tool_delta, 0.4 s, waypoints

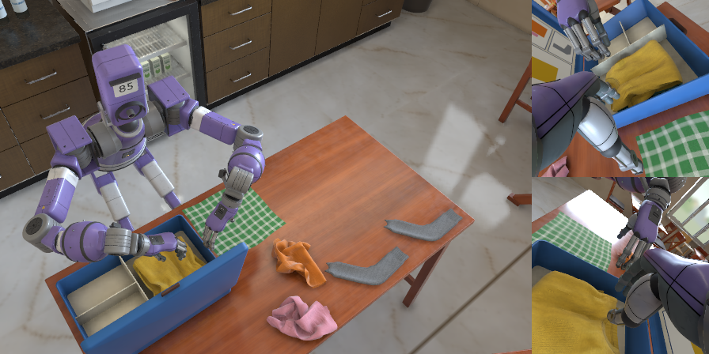R -254 1313 776, 14 99 4, 88 -14 45, 32, tips 15 23 125, 21 70 125, 4 70 125, -12 71 122. L -108 1334 879, 7 99 7, 67 -10 73, 96, tips 15 12 123, 21 -106 124, 4 -106 125, -13 -107 121. Base. Camera 1486, 3 77 64, 100 -3 0

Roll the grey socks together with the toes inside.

R500500500499500500501t500500500i500500500m500499500r500500500 L500500500t500500500i500500500m500500500r500500500 B504564500
